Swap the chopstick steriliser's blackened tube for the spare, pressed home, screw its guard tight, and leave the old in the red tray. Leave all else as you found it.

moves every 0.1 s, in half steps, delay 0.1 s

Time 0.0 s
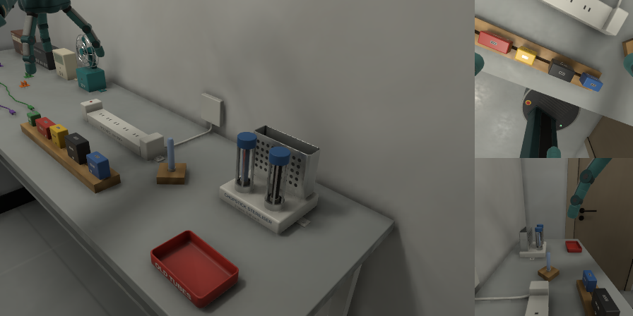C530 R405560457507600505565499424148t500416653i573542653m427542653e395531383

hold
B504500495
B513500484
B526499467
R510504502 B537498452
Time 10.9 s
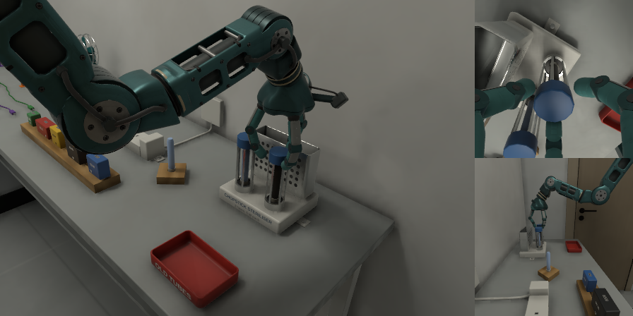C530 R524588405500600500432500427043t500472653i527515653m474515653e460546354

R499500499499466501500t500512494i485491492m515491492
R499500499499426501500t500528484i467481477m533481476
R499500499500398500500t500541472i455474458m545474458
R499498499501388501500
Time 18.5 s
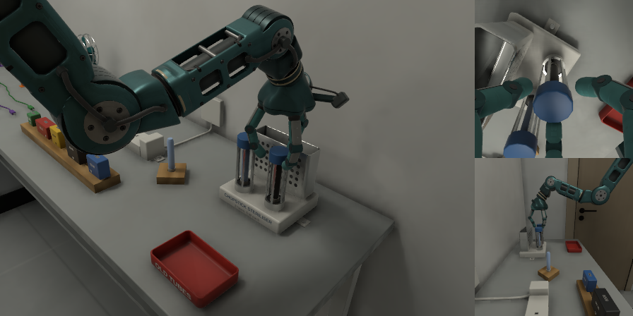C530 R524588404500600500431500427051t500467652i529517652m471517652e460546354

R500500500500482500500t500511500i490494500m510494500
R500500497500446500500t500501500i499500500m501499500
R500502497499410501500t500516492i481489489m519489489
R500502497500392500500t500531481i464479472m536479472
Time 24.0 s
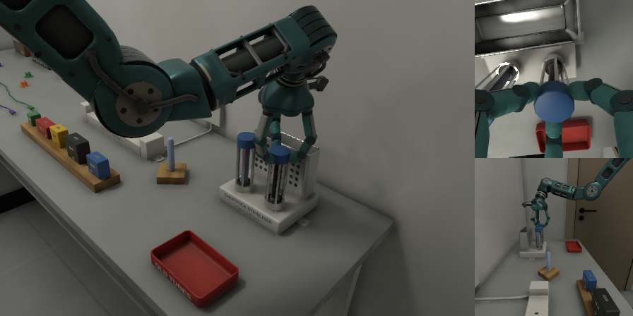C530 R524588405500600499515499401033t500476652i522512652m479512652e471539356

R500498500501396501500
R500498500501434501500
R500498500500476500500t500537476i457475462m542476463
Rt500534479i461477468m539477468
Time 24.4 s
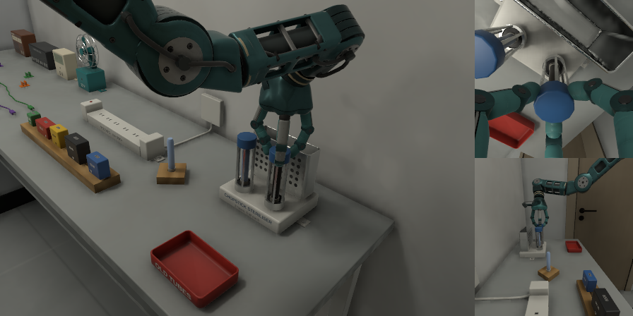C530 R524588405500600500582500442033t500476652i521512652m479512651e481529361

R500498500500500500500t500529484i466480475m534480476
hold
hold
hold
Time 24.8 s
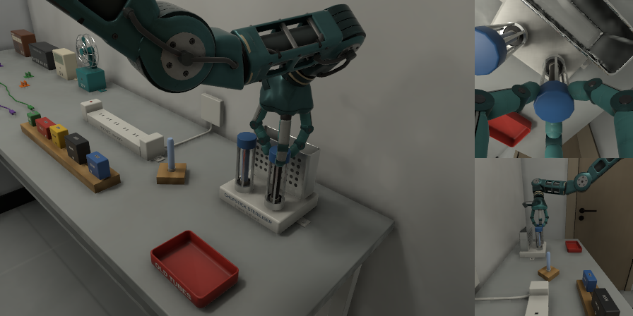C530 R524587405500600500583500444033t500475652i522513652m479512652e481529362

hold
hold
R500498500
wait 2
R500498500500502500500t500516493i481489490m519489490
R500496500500504500500t500501500i499500500m501500500
R500498500500508500500t500499500i501500500m499500500
R500498500500518500500t500499500i501501500m499500500
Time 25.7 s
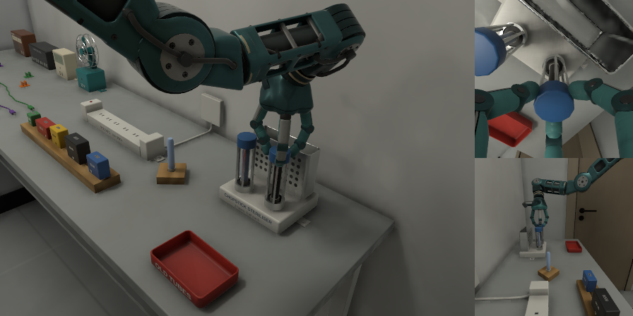C530 R524587405500600500582500442035t500475652i522513652m478513652e481529362

R500500500500554500500t500499499m499500499
R500500500500592500500t500498499i502501499m499501499
R499500499500610500500t500493500i505503500m495503500
R499500499500612500500i505503500m494504500
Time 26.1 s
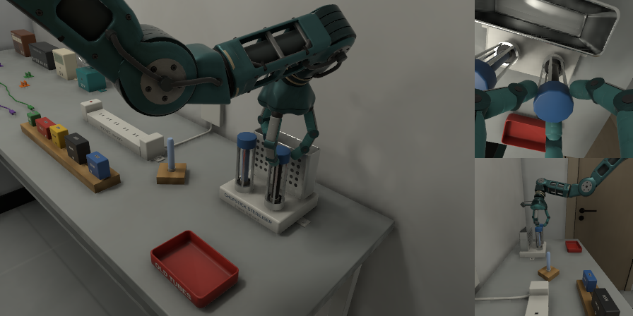C530 R524587405500600499554500416039t500472652i524514652m476514652e476535358

R497500500501612499500
R499500501501612499500m498501500
R499500501500612500500i501501500
R500500500500604500500
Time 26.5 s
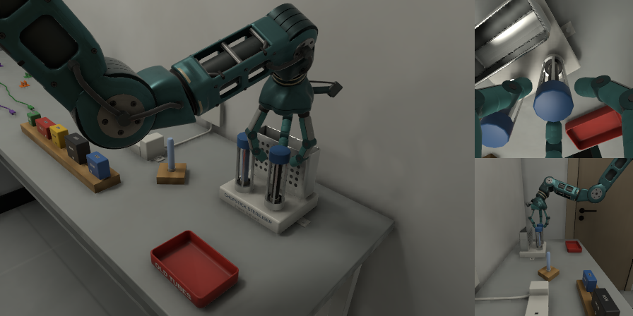C530 R524587405500600500464500407052t500466652i529517652m470517652e465544354

R499500501501566499500
hold
hold
hold
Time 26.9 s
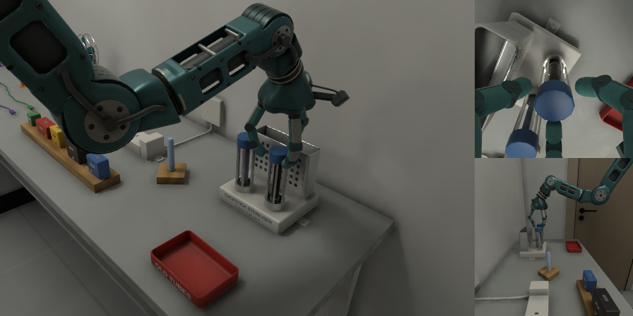C530 R524587405500600501431501428052t500466652i529517652m470517652e460546354

hold
R500500500
R500502500
hold
R499500499
hold
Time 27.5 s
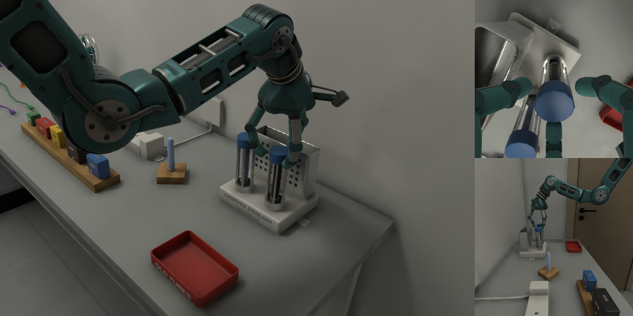C530 R524587405500600500431501427052t500466652i529517652m470517652e460546354

hold
Rt500503500i498499500m502499500
R500500500499496501500t500508500i493496500m506496500
R500500500499492501500t500512500i490494500m510494500
R500500500500482500500t500512500i490494500m510494500
